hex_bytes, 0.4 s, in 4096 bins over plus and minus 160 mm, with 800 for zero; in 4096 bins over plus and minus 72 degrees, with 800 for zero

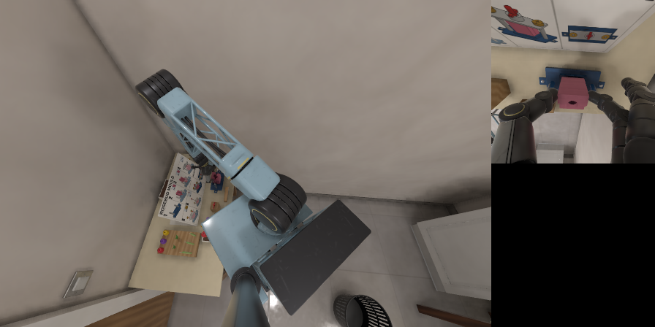R -244 1079 526, 12 99 1, 5 -2 100, 50, tips 0 -38 176, 30 95 176, 0 36 178, -30 95 177. Base. Camera 1182, 0 86 50, 100 0 0

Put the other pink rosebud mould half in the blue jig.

7EE807815800800800C4B800800800800800800800800800800800800800800800
